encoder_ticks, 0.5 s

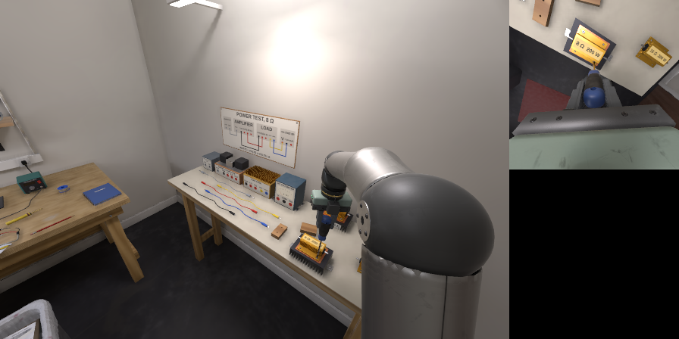R joints -15 17 -19 96 6 68 172, 527 -3 220, -2 0 -100, 4 -100 0, 31. Torso joints 494. Base. Camera 22 163 684, 87 13 -47, 14 -99 0
1878,2245,1832,3143,2117,2825,4004,31,494,0,0,2048

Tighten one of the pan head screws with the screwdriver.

1910,2237,1878,3138,2095,2833,3715,22,494,0,0,2048
